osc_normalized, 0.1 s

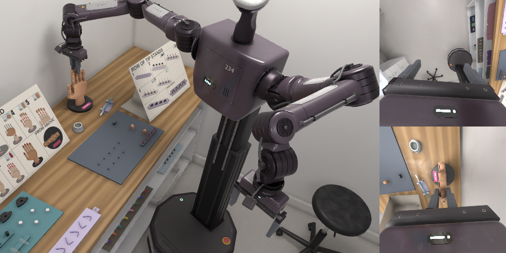R 283 -707 1067, -1 0 -100, 28 -96 0, 17. L 472 411 1325, 0 0 -100, 0 -100 0, 110. Base. Camera 1032 569 2064, -60 -44 -66, -69 71 15

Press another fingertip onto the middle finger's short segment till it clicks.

[0.000, 0.000, 0.000, 0.000, 0.000, 0.000, 0.45, 0.000, 0.000, 0.000, 0.000, 0.000, 0.000, -1.00, 0.000, 0.000, 0.000]
